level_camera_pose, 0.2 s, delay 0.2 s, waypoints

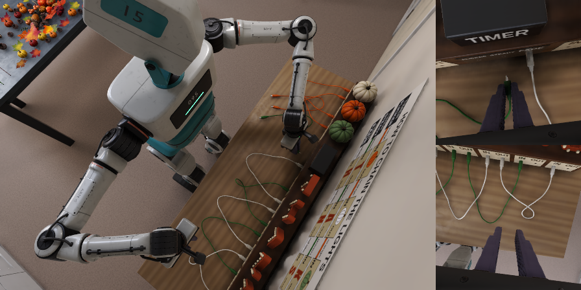R -172 892 -31, 5 100 -3, -57 0 -82, 26. L 243 1080 341, 21 97 -14, -57 0 -82, 12. Base. Camera 1123, -8 94 32, 100 9 0
R457723242505600497443500418026 L561770335521597486443500418012 B500500500

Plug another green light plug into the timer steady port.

L561771335521597485441500419000
